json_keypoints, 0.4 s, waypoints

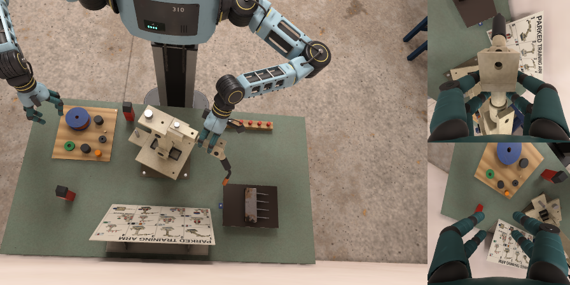R 394 -380 351, 21 15 -97, -57 82 0, 45, tips 19 -31 131, 19 30 131, -19 30 131, -19 -30 131. L 469 161 386, 46 -20 -87, 80 -34 50, 37, tips 19 26 129, 19 -27 130, -19 -19 131, -19 18 131. Base. Camera 797 97 1325, -33 9 -94, -5 99 11
{"right": {"points": [368.8, -397.3, 466.6, 412.7, -406.2, 350.6, 375.3, -352.9, 350.7], "thumb": [18.6, -30.8, 131.3], "index": [18.6, 30.5, 130.7], "middle": [-18.6, 30.5, 130.7], "ring": [-18.6, -30.5, 131.2]}, "left": {"points": [414.1, 184.8, 490.5, 491.7, 151.4, 400.7, 446.1, 170.5, 372.3], "thumb": [18.5, 26.2, 129.5], "index": [18.6, -27.0, 130.2], "middle": [-18.6, -18.8, 130.6], "ring": [-18.6, 18.1, 130.7]}, "base": [0.0, 0.0, 0.000]}

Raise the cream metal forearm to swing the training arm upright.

{"right": {"points": [367.4, -397.6, 467.2, 411.5, -406.5, 351.3, 374.1, -353.2, 351.3], "thumb": [18.6, -30.2, 130.6], "index": [18.6, 30.9, 130.7], "middle": [-18.6, 30.9, 130.7], "ring": [-18.6, -31.1, 130.7]}, "left": {"points": [351.1, 175.2, 495.0, 426.8, 171.0, 399.6, 390.0, 173.1, 379.5], "thumb": [18.6, -1.0, 118.7], "index": [18.6, 14.3, 109.6], "middle": [-18.6, 20.6, 105.7], "ring": [-18.6, -21.3, 104.6]}}
